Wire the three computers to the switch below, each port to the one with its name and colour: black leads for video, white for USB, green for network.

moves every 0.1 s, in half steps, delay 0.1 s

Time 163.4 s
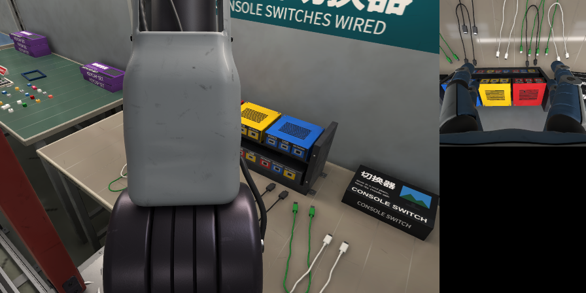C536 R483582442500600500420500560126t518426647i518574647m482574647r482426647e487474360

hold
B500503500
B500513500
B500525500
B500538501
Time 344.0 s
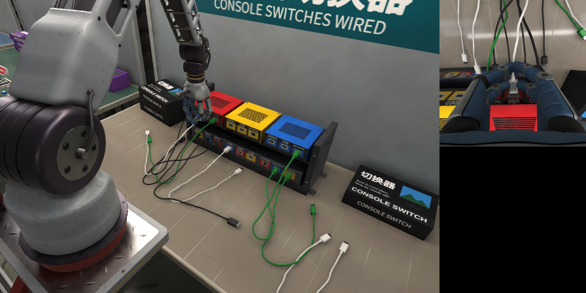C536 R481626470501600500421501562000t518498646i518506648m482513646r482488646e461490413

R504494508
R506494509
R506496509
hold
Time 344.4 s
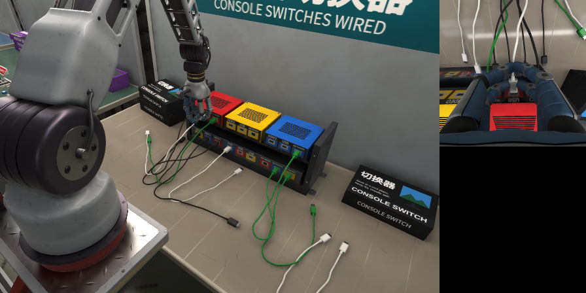C536 R481625470501600500421501562000t518498646i518506648m482513646r482488646e461490413

hold
R506498509
R508498513
R510498514
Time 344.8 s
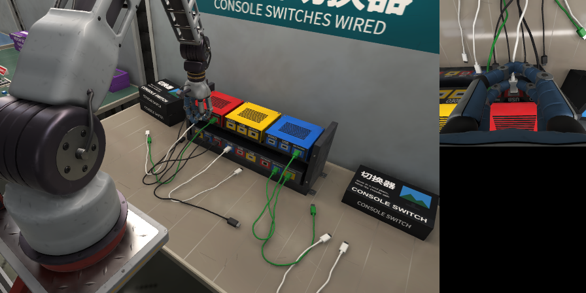C536 R481625470501600499421501562000t518498646i518506648m482513646r482488646e461491413

R511496517
R510496514
R511496517
hold
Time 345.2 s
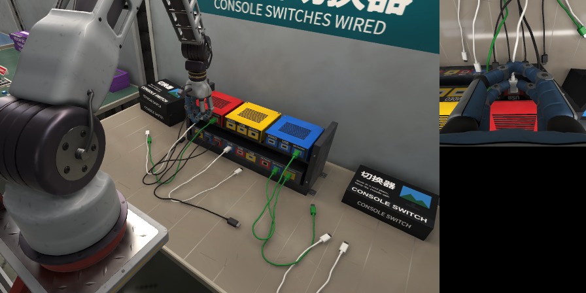C536 R482625471501600499421501562000t518498646i518506648m482513646r482488646e461491414

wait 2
R504496508t500534472i500450453m500452461r500549460
R499496502t500515488i500470478m500469482r500531481
R500496500t500490499i500501496m500496498r500503498
Rt500482501i500515499m500507500r500492500
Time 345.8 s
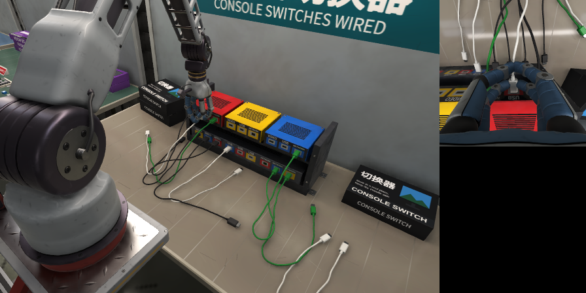C536 R482625471501600500421501562000t519498645i518506647m482513646r482487646e461491413

Rt500484502i500518500m500508500r500491500
Ri500513502m500508501r500491501
Rm500503501r500496501
Rr500499500
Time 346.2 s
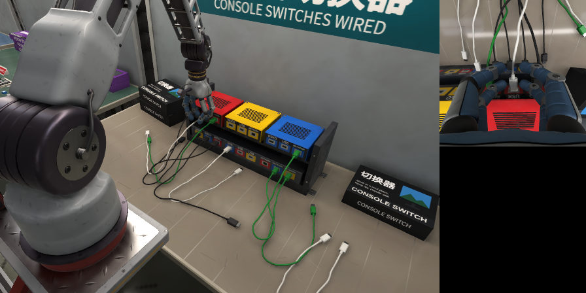C536 R482625471501600500421501562023t519481646i518519646m482520646r482480646e461490413

Rm500499500r500501500
hold
R498498499t500502500i500498500m500498500r500502500
R492486490t500503499i500495499m500494499r500505499
R483470482t500512496i500482494m500482494r500518494
R468458476500494500500t500502499i500498499m500497499r500503499
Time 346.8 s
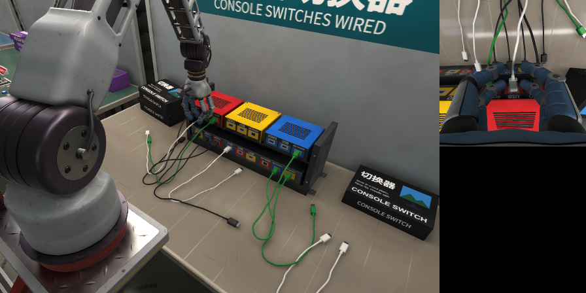C536 R481624470501600500421501562023t519480646i518520646m482520647r482480647e461489412

R452460475499486502500t500497501i500504501m500504501r500496501
R441482495499478502500i500508503m500509503
R437508516500470500500
R436522528500464500500r500498501
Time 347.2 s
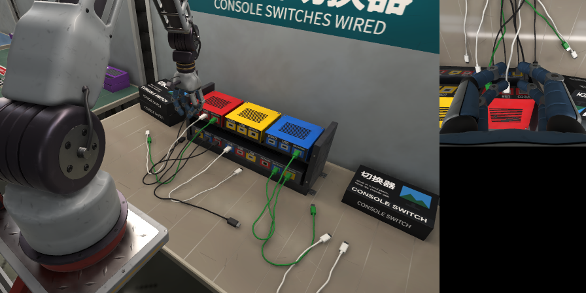C536 R472616467501600501416501554020t519482646i518517646m482517646r482483646e454482407

R436522528499464502500
R438522529499466502500
R436520528500464500500
R436522528500464500500
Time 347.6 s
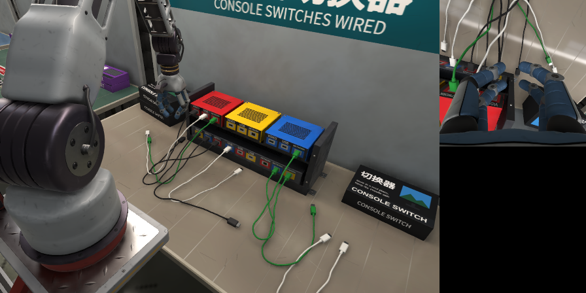C536 R458621473501600500404501529022t519481646i518518646m482519647r482481647e447486413

R436522528500466500500
R436522528500466500500
R436524528502464501500
R436536528501464503500
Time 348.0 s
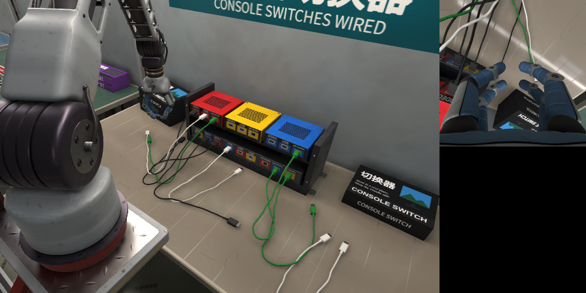C536 R444626479501600500400501503022t519481646i518518646m482519647r482481647e439491418

R439548527499466502500
R452570521500474500500
R467588514500482500500
R484596506
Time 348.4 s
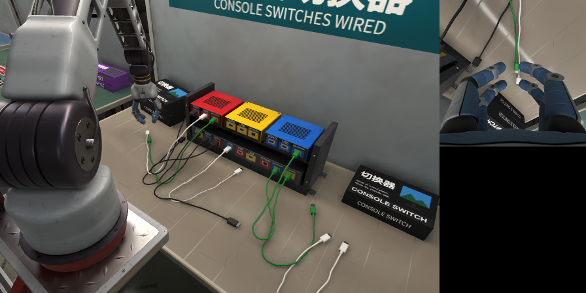C536 R431637484500600500402500478022t519481646i518518646m482519647r482481647e432501425

R496590502502498501500
R500570500
R500546500
R500522500
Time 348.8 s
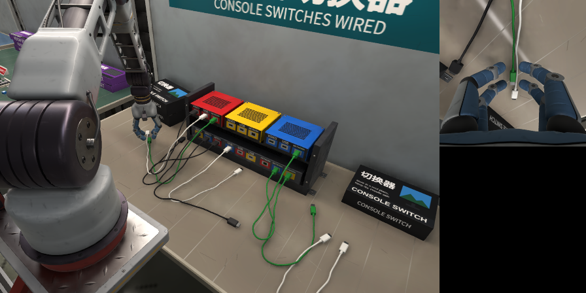C536 R429655485500600500403500474022t519481646i518518646m482519647r482481647e431515432

hold
hold
hold
hold
R500510500500504500500
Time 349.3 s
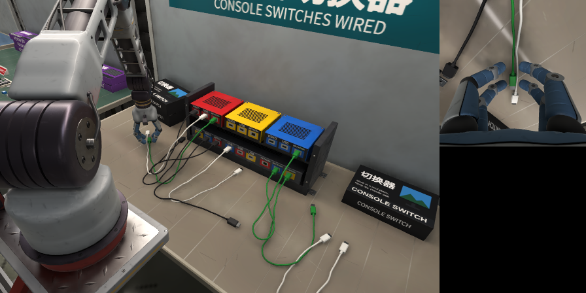C536 R429658485500600500403500475022t519481646i518518646m482519647r482481647e431517433

R500520500500508500500
R504520501500508500500
R512514500500506500500
R519508503
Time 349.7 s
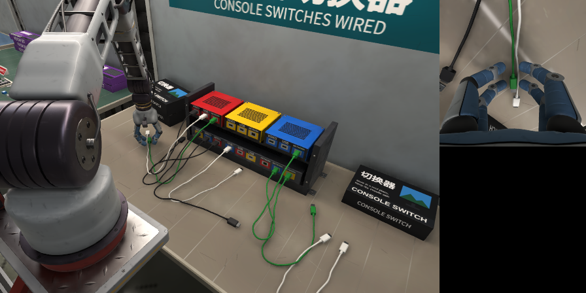C536 R429661485500600500402500479022t519481646i518518646m482519647r482481647e431520434

R522504503
R517508504
R509514504
R504510501
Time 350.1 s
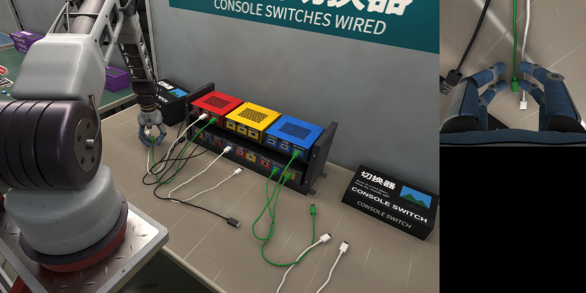C536 R433663486500600500402500480022t519481646i518518646m482519647r482481647e433521434

hold
hold
hold
hold
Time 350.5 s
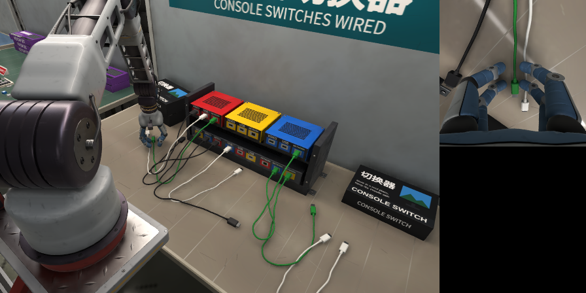C536 R434664486500600500402500480022t519481646i518519646m482519647r482481647e434522435

R500504500t500501500i500498500m500498500r500502500
Rt500504500i500496500m500495500r500505500
Rm500495500r500505500
R501502498t500504500i500495500m500495500r500505500
Rt500504500i500495500m500495500r500505500
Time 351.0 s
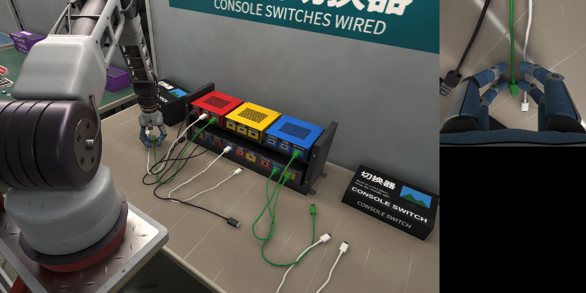C536 R434664486500600500402500480018t519484646i518518647m482516647r482484647e434522435

Rt500504501i500495500m500499500r500501500
R500502500t500504500i500495500
Rt500505500i500495500
Rt500505500i500495500
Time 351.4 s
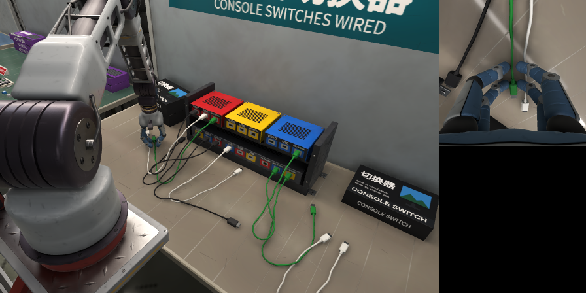C536 R434664486500600500402500480008t519489647i518513647m482515647r482486647e434522435

Rt500505500i500495500
Rt500505500i500495500
Rt500505500i500494500
Rt500506499i500494499
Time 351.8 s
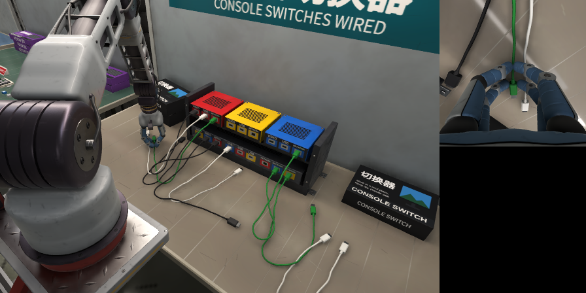C536 R434664486500600500402500480000t519494647i518508647m482515647r482486647e434522435

Ri500492499
Rt500511495i500485493m500486495r500513495
Rt500526484i500464476m500464480r500535480
Rt500539469i500449453m500450460r500549460
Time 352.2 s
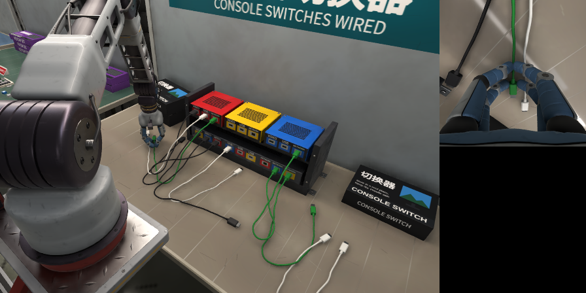C536 R434664486500600500402500480000t519495648i518508648m482514647r482486647e434522435

Rt500541465i500447446m500448453r500552453
Ri500448447r500552454
Rt500538467m500449454
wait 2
R493488496r500551455
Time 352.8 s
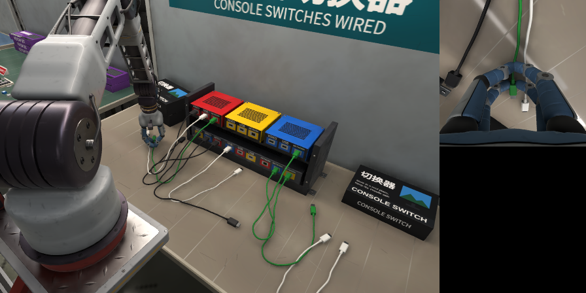C536 R434664486500600500402500480000t518498646i518507647m482512646r482488646e434522435

R484470492500498500500
R472452484
R462446475500498500500
R448460459
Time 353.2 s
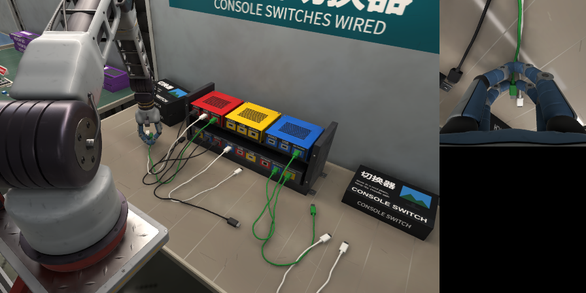C536 R431658484500600500402500479000t518498646i518507647m482512646r482488646e432517433

R439480443
R436494434
R435498431500502500500
R432500432
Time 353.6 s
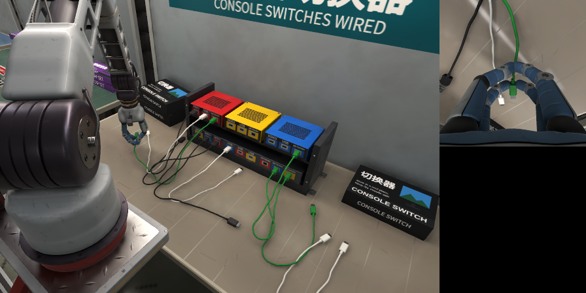C536 R418653473500600500402500479000t518498646i518507647m482512646r482488646e423507428

R432500432500502500500
R439500436
R445500442497502501500
R458500458
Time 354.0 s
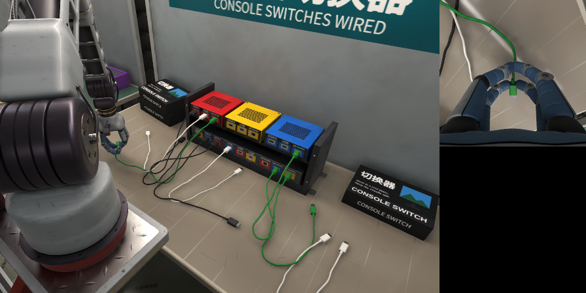C536 R404653458500600501402501480000t518498646i518507647m482512646r482488646e412503423

R473500472
R487500487
hold
R500500500
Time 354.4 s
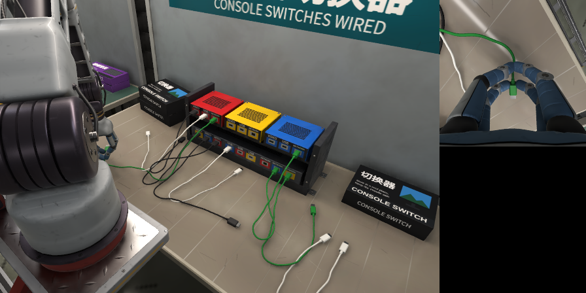C536 R397653452500600500402500481000t518498646i518507647m482512646r482488646e407501420

hold
hold
R513500484500508500500
R527498465500514500500
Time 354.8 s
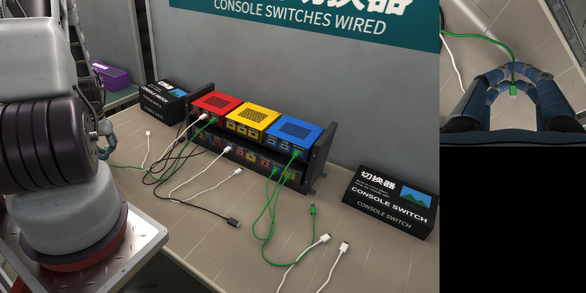C536 R397653451500600500402500481000t518498646i518507647m482512646r482488646e407501420

R545498446500520500500
R558498433500526500500
R567496424500530500500
R570496419500532500500
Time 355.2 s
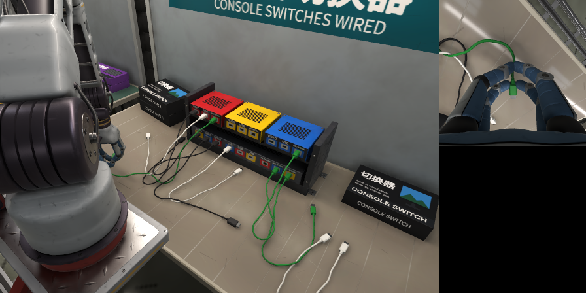C536 R408652438500600500400500498000t518498646i518507647m482512646r482488646e411498419

R573496421500534500500
R577496426500534500500
R583496432500534500500
R588496438498534499500
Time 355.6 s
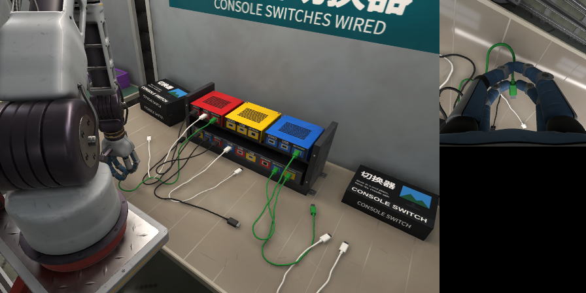C536 R424651422500600500403500524000t518498646i518507647m482512646r482488646e422494419

R593496446498534499500
R597494451498534499500
R600494458500532500500
R601494463501530498500
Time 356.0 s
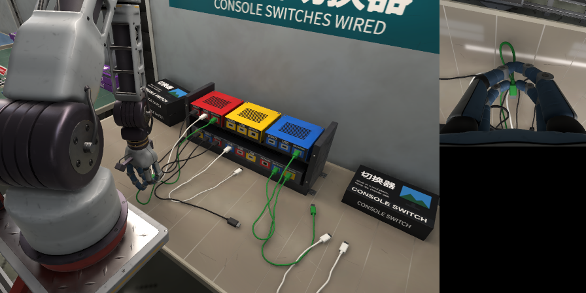C536 R445650410500600500412500548000t518498646i518507647m482512646r482488646e443493419

R604492470499528497500
R604490477498524499500
R605490483500520500500
R606490488500516500500
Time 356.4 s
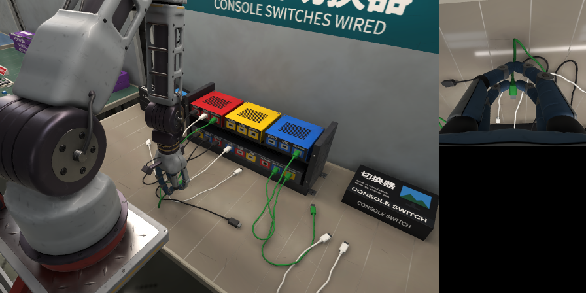C536 R467648404499600500423500564000t518498646i518507647m482512646r482488646e467492412

R608490496498512499500
R606488503499508497500
R604488509501506498500
R604492513
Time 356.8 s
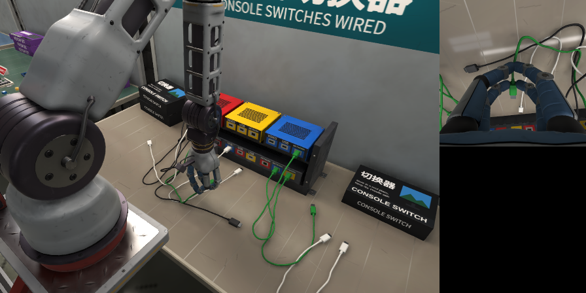C536 R491646403500600500429500571000t518498646i518507647m482512646r482488646e485489399

R602496524500498500500
R600500534500494500500
R594504550501488498500
R585510560502484497500
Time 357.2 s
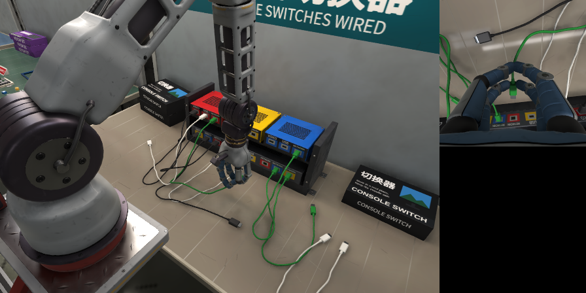C536 R513645409500600500428499569000t518498646i518507647m482512646r482488646e494491392

R575516564502482497500
R568520561501484498500
R547520548
R527520532
